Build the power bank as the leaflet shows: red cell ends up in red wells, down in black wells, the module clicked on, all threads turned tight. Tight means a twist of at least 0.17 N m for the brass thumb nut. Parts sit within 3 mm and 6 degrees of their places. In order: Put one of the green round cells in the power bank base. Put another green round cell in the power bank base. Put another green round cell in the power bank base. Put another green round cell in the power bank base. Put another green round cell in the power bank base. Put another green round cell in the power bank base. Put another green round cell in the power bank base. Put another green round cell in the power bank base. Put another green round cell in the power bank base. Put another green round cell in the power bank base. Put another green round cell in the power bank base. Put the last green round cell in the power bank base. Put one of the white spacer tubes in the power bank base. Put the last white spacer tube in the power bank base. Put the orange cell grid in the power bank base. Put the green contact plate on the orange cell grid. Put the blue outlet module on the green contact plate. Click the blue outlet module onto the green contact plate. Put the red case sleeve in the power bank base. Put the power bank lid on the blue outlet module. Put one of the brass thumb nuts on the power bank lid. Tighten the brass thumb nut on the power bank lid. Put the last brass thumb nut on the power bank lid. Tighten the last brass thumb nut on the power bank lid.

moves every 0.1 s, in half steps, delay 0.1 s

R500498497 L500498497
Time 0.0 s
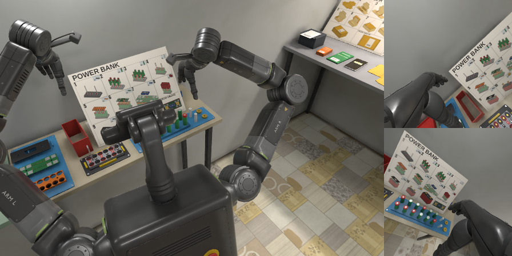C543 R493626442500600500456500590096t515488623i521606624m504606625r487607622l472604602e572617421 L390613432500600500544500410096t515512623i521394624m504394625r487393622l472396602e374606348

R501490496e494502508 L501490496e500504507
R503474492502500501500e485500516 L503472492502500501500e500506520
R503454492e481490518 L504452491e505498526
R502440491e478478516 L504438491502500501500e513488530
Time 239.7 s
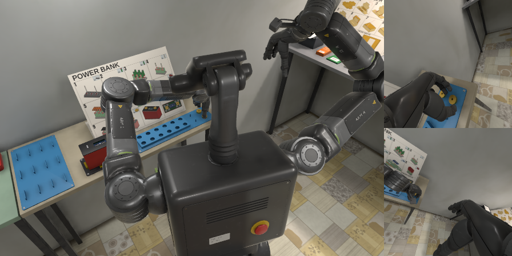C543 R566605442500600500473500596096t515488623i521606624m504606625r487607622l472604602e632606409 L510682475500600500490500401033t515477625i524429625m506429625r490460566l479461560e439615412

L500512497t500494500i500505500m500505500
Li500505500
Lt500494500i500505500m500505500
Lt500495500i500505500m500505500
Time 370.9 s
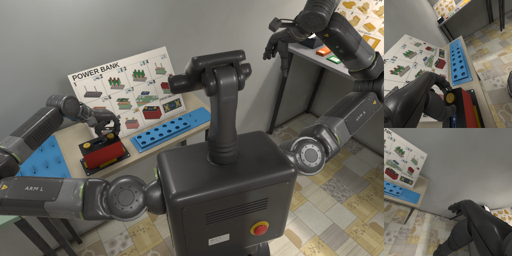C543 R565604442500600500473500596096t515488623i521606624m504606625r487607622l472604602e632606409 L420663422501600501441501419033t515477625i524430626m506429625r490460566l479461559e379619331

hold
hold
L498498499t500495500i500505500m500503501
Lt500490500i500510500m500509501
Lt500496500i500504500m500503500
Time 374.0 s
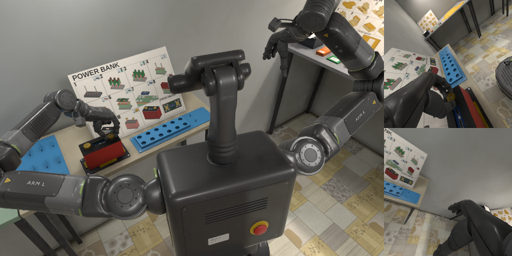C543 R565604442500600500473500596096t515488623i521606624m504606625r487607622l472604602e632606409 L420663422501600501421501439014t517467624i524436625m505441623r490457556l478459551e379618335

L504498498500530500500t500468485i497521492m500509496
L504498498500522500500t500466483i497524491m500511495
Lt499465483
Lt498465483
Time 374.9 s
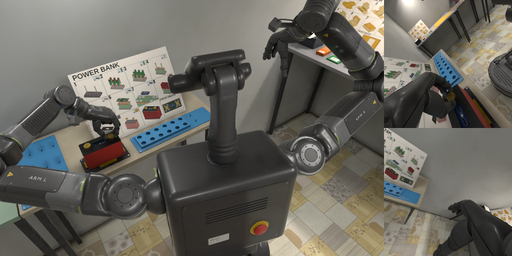C543 R565604442500600500473500596096t515488623i521606624m504606625r487607622l472604602e632606409 L420663422501600501409501458013t519467624i526436625m506441623r490457556l478459551e379617340

Lt495471487i495519493
L504498498499506502500t494472488
hold
hold
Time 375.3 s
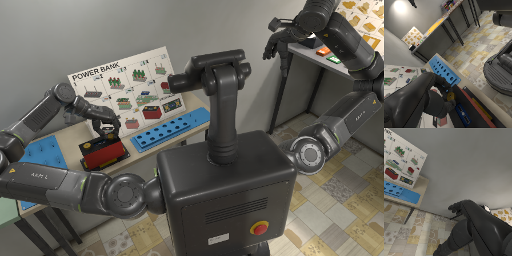C543 R565604442500600500473500596096t515488623i521606624m504606625r487607622l472604602e632606409 L420663422501600500407501465013t519467624i525436625m505442623r490457556l478459551e380616342

L502498497500518500500
L502498497500530500500
L504498498500526500500t493473488m501506497
Li497518493
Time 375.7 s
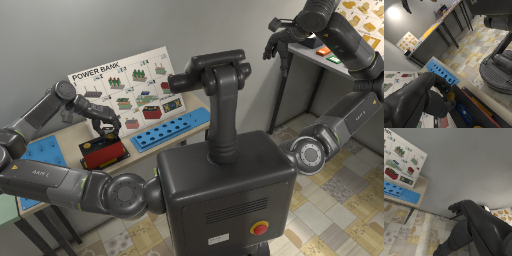C543 R565605442500600500473500596096t515488623i521606624m504606625r487607622l472604602e632606409 L420663422501600500403501477013t519467624i524435626m505442623r490457556l478459551e380616345

L502498497t491472487
Li496520492m500504497
hold
L502498497502508501500t491471486i496522492m500506497
L504498498502516501500t491469485i497523491m501507496
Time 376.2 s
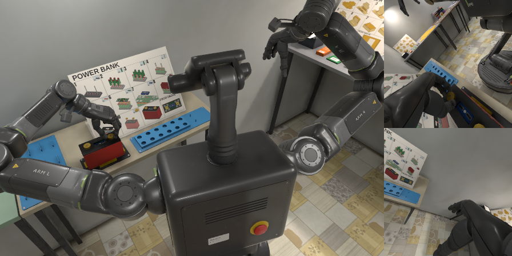C543 R565604442500600500473500596096t515488623i521606624m504606625r487607622l472604602e632606409 L420663422501600500402501479013t519466624i524435625m505442623r490457556l478459551e380616345

L504498498500518500500t491468484i496524491m501508496e505492514
Li495523491
Lt503473488i495522492m500508497
Lt514485494i498515494m500510495
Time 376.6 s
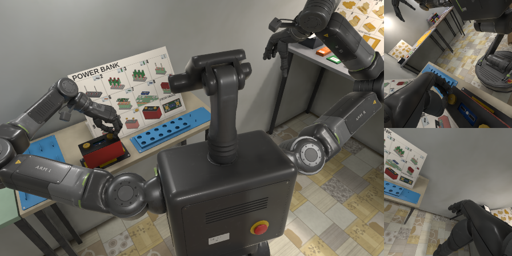C543 R566605442500600500473500596096t515488623i521606624m504606625r487607622l472604602e632606409 L421663423501600500401501487000t505447615i523446623m506442623r490457556l478459551e381615348

Lt512493498i498509497m499510496
L490500497t506519508i500493503m500498502r500502507l501502506
Lt506519508i500493503
Li501493503r500502506
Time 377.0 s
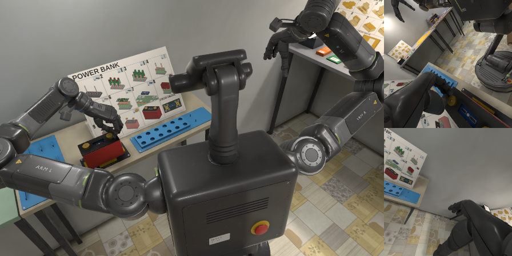C543 R566605442500600500473500596096t515488623i521606624m504606625r487607622l472604602e632606409 L421663423501600501401501487000t506449617i524440625m506440625r490459561l479460555e381615348

L498498496500500500500t509520508r500500502l500500502
Lt512522509i500501500m500501500r500500502l500500502
Lt514524508i500503499r500500502
Lt516524507r500500502l500500502
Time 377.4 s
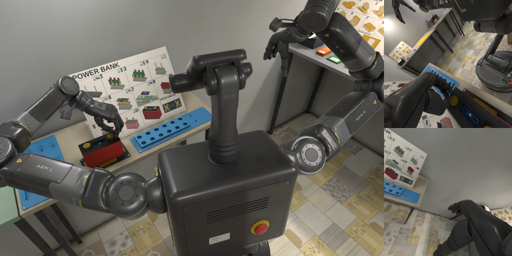C543 R566605442500600500473500596096t515488623i521606624m504606625r487607622l472604602e632606409 L422662424502600502401502488000t508455621i524439626m507440625r490459564l479461558e381615348

Lt517526506
L490508490t518527506r500501501
Lt519528505r500501501
Lt520529505
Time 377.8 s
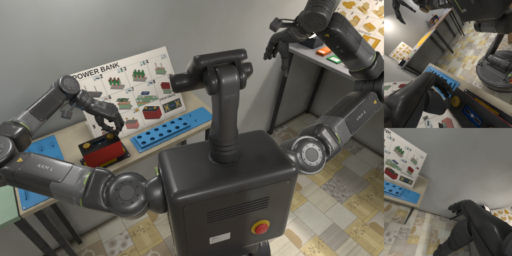C543 R566605442500600500473500596096t515488623i521606624m504606625r487607622l472604602e632606409 L423661424502600502401502488002t510457622i524440626m507441626r490460566l478461559e381614349

L486510485t521535504i500497500m500496500
L482514484t522542502i500491500m500491500
L479516482495496504500t523547500i500489500m500489500
Lt524544499
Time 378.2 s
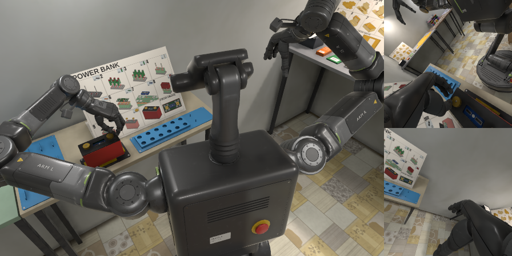C543 R566605442500600500473500596096t515488623i521606624m504606625r487607622l472604602e632606409 L421662423501600501401501488039t525487626i524433626m507433625r490460566l478461559e381615348

Lt500505499
Lt487481501
Lt485477502
Lt490483500
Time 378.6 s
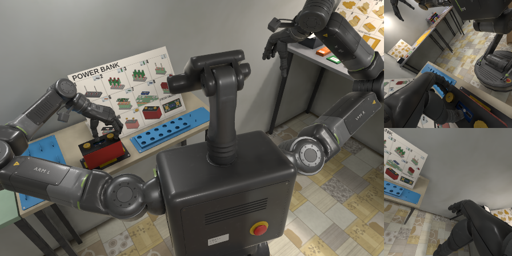C543 R565604442500600500473500596096t515488623i521606624m504606625r487607622l472604602e632606409 L420663422500600500401500487042t521486625i524429626m507429626r490460566l478461559e381615347

Lt494488499
Lt495491499
Lt496494499
hold
